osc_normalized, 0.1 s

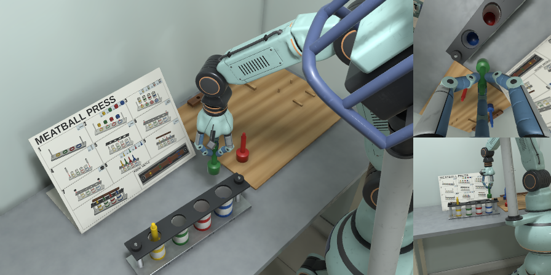R 396 75 189, 0 0 -100, 100 -5 0, 10, tips 0 -12 146, 12 7 145, -11 7 146. Base. Camera -61 787 1128, 39 -57 -73, -83 -56 0

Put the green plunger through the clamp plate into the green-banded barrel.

[0.000, 0.135, 0.029, 0.000, 0.000, 0.000, 1.00, 0.000, 0.000, 0.000, 0.000, 0.000, 0.000, 0.000, 0.000, 0.000, 0.000, 0.000, 0.000]
